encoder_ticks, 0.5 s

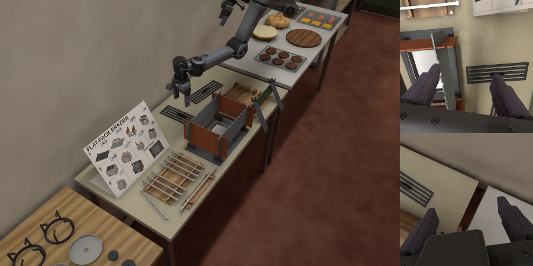R joints -19 5 -17 132 -6 -90 3, 361 -130 344, 36 13 -92, 34 -94 0, 94. L joints 16 17 61 77 -34 -101 -149, 340 658 278, 0 0 -100, 87 -50 0, 77. Torso joints 772. Base. Camera -199 1949 1389, 23 -68 -69, -95 -32 0
1832,2101,1859,3551,1981,1025,2082,94,2228,2237,2739,2930,1664,898,357,77,772,0,0,2048

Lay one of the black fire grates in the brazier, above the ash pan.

1832,2101,1859,3551,1981,1026,2082,94,2199,2217,2699,2935,1676,941,399,77,772,0,0,2048
